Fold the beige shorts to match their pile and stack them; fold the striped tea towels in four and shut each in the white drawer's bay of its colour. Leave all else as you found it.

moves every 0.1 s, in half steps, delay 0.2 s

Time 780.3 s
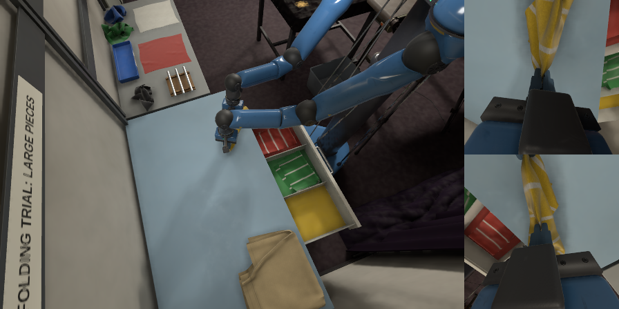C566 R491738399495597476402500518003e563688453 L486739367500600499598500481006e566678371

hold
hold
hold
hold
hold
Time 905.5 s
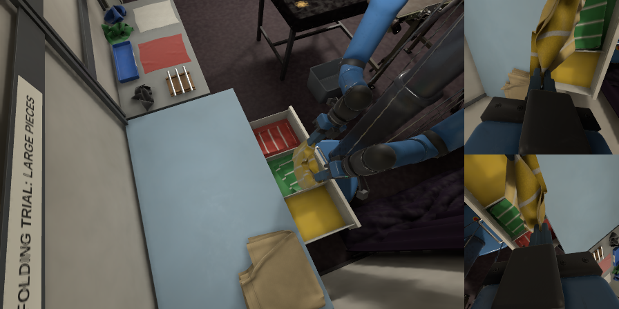C566 R569690341462590479409460495003e615672421 L573694308458591504590540516009e666672333

B504517547
B503513535
B502508522
B501503509
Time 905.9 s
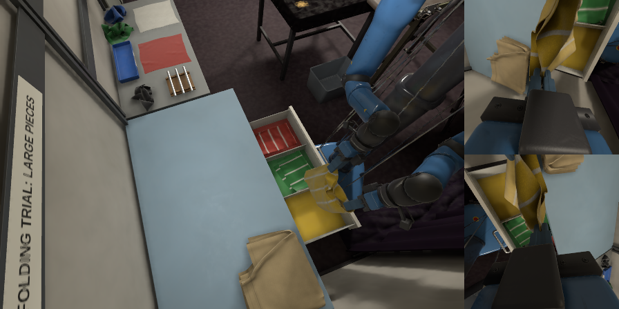C566 R585690314466590472411460478003e615672401 L596694282458591496585541533009e682672325

hold
hold
hold
hold
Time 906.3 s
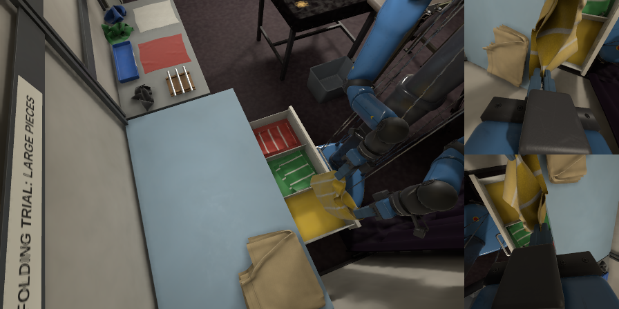C566 R587690311467590471412460475003e615672400 L598694280459591495584540535009e684672324

hold
hold
hold
hold
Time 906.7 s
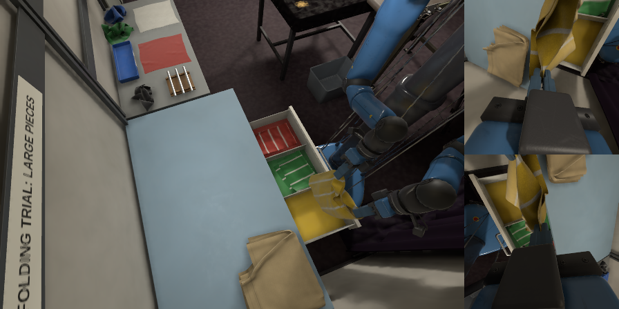C566 R587690311467590471412460475003e615672400 L598694280459591495584540535009e684672324

hold
hold
hold
hold
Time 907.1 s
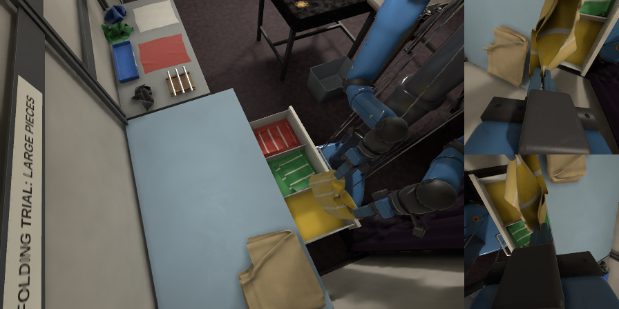C566 R587690311467590471412460475003e615672400 L598694280459591495584540535009e684672324

hold
hold
hold
hold
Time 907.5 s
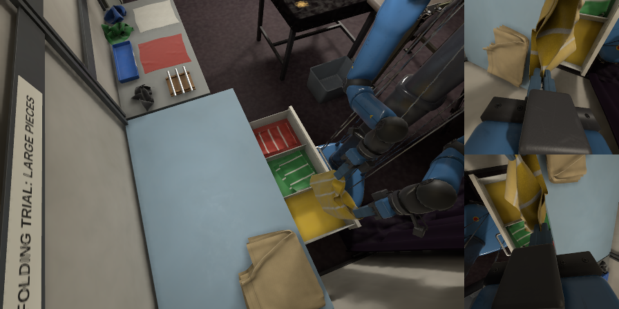C566 R587690311467590471412460475003e615672400 L598694280459591495584540535009e684672324

hold
hold
hold
hold
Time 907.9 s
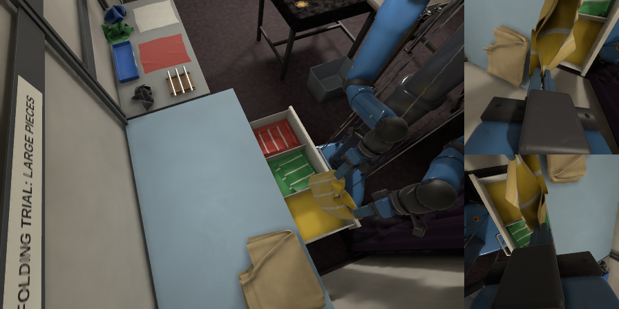C566 R587690311467590471412460475003e615672400 L598694280459591495584540535009e684672324

hold
hold
hold
hold
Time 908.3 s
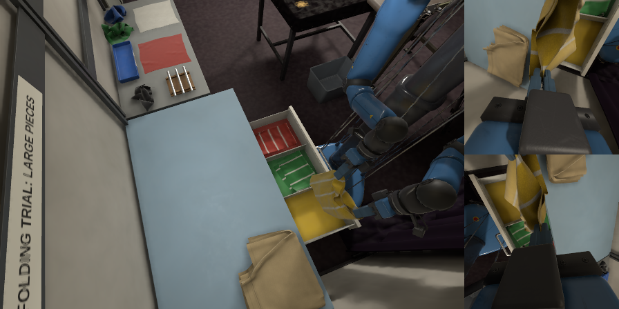C566 R587690311467590471412460475003e615672400 L598694280459591495584540535009e684672324

hold
hold
hold
hold
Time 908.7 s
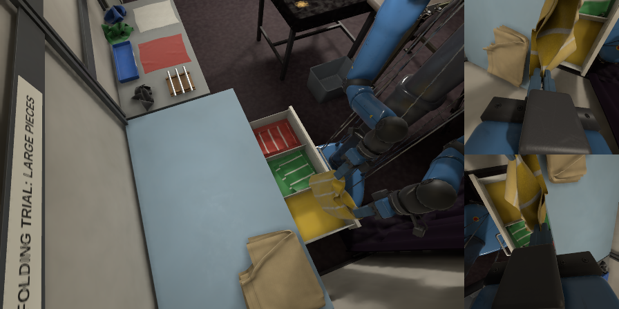C566 R587690311467590471412460475003e615672400 L598694280459591495584540535009e684672324

hold
hold
hold
hold
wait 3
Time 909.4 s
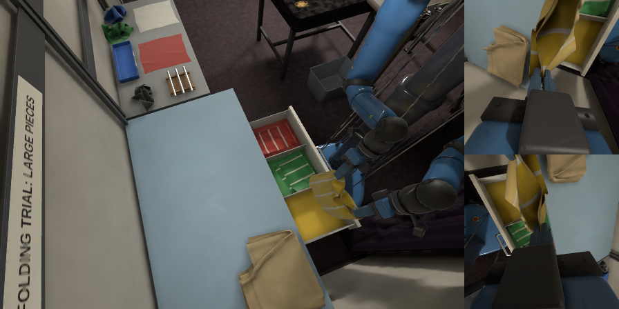C566 R587690311467590471412460475003e615672400 L598694280459591495584540535009e684672324

hold
R500502500
R500506500 L500502500
R503510501 L503504501
R503514501 L503506501
R503516501 L503508501499500503500
R504518503498500501500 L503508501
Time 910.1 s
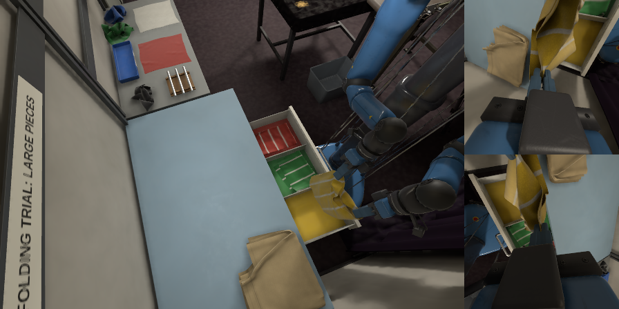C566 R587692311467590471412460476003e615672400 L598695280459591495584540535009e684672324

R503518501 L504508500
R503518501 L505508502
R503516501501500502500 L503506501
R503512501 L500504500
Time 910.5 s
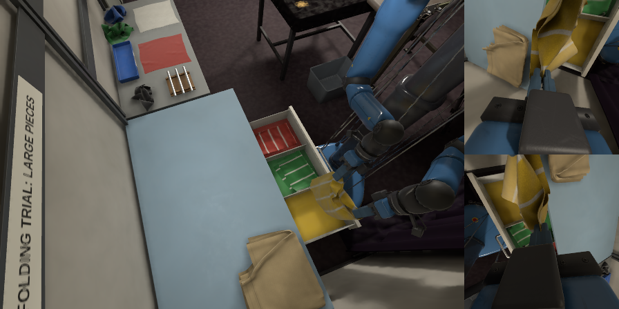C566 R588696311466590471412459476003e615672403 L599696280457590495584542535009e686672325

R501508502 L500504500
R500506500 L503502501
hold
hold
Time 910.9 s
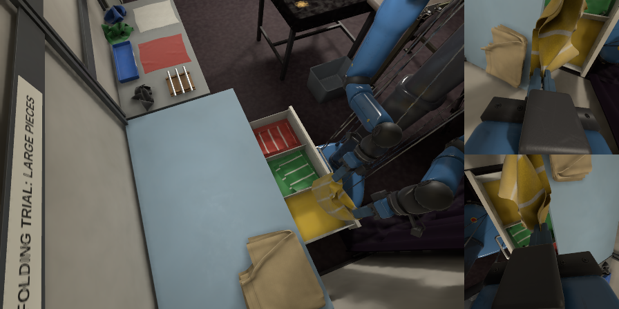C566 R588699312466589471412459476003e615672404 L599698280458590495584541535009e686672326

hold
hold
hold
hold
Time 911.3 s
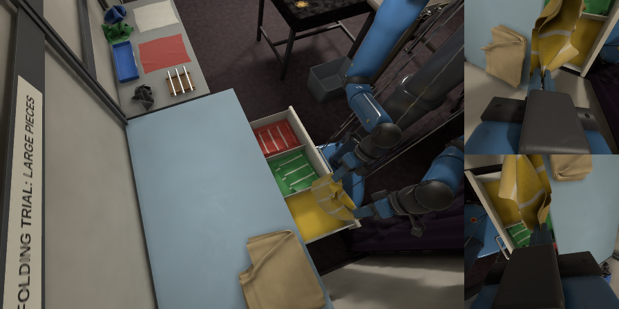C566 R588699311466589471412459476003e615672404 L600698280458590495584542535009e687672326

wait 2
R503500501
R504502500 L503500501
R505504502 L504498500498500501500
R507504501 L507498501
R509504500 L509498500
R509504500 L509498500
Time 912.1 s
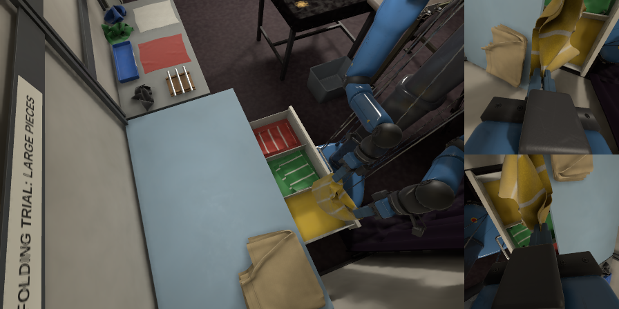C566 R589700311466589471412459476003e615672404 L600698280457590494584542535009e687672326

R507504501 L509498500
R507502501 L507498501
R505502502 L504498500
R504502500
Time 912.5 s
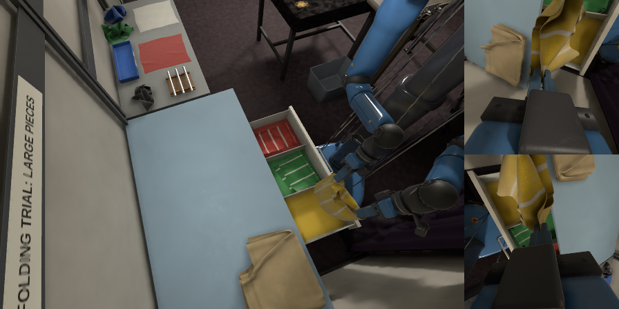C566 R591701311466589471412459476003e615672405 L602697280457590494584542535009e688672327

L503500501501500502500
R500500500498500501500
L500498500
hold
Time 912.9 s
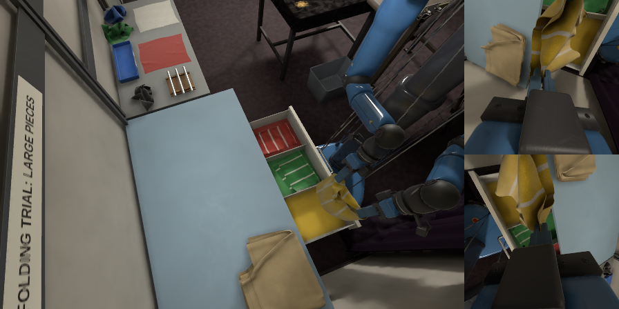C566 R592701311466589471412458476003e615672405 L603697280457590494583543535009e689672328

hold
L500500500
hold
R501508502e500508500 L500508500e500508500
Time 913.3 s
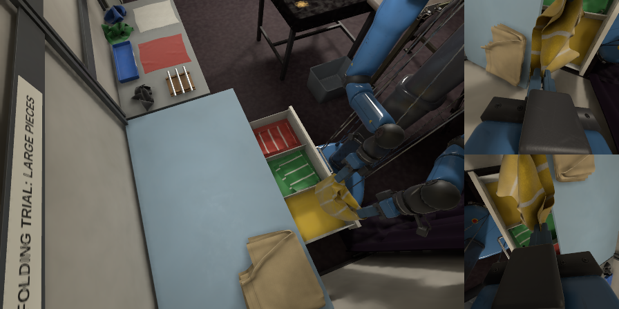C566 R592701311465589470412458476003e615672405 L603697280456590494583543535009e689672328

R501522502e500524500 L500524500e500524500
R500538500e500538500 L500538500e500538500
R500548500e500542500 L500548500e503542501
R500550500e501542502 L500550500e504542503
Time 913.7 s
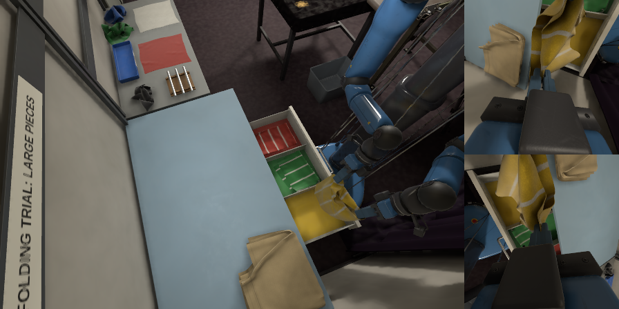C566 R592705312465589470412458476003e615674406 L603701280456590494583543535009e689674328

R500544500e500540500 L500544500e501540502
R500538500e500540500 L500538500e500540500
R500532500e499540498 L501532502e499540498
R500520500e500534496 L501520502e496534497
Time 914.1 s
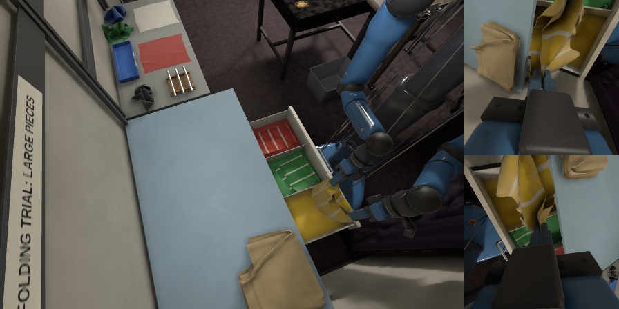C566 R592715311465589470412458476003e615684406 L603712280456590494583543535009e689684328

L500506500
hold
hold
R501500502
